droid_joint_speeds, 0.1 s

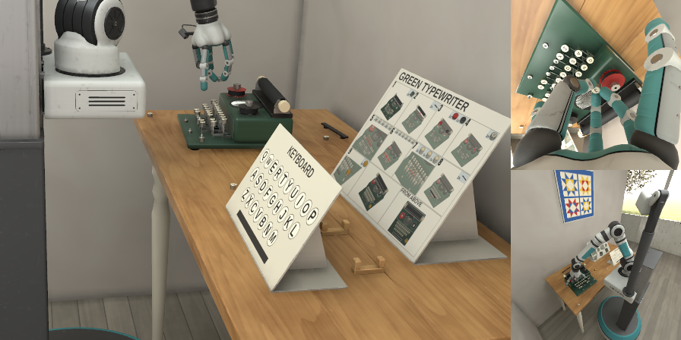R joints -49 19 118 -20 35 82, 421 346 144, 25 -1 -97, 92 -29 25, 11, tips 0 -13 147, 97 -32 140, 8 11 147, -8 11 147, -97 -32 141. Torso joints 669. Base. Camera -42 -1616 580, 27 91 -33, 96 -26 7

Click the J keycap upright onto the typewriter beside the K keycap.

[0.09, -0.49, 0.93, -0.80, -0.48, 0.12, 1.00, 0.000, 0.000, 0.000, 0.000, 0.000, 0.000, 0.000, 0.000, 0.000, 0.000, 0.000, 0.000, 0.000, 0.000, 0.000, 0.000, 0.000, 0.000, 0.00]
